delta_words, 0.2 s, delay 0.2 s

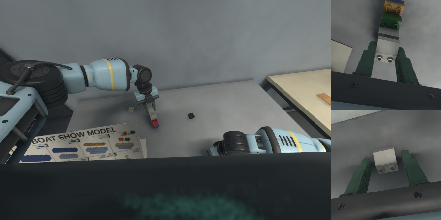R 245 588 130, 0 100 0, -99 0 -17, 50. L -83 499 365, 10 97 -22, 90 0 43, 31. Base. Head -2 54. Camera 603, 0 81 59, 100 0 0

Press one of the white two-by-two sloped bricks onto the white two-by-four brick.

R down 1 close 40 L right 0 close 31 B500500500 E501500
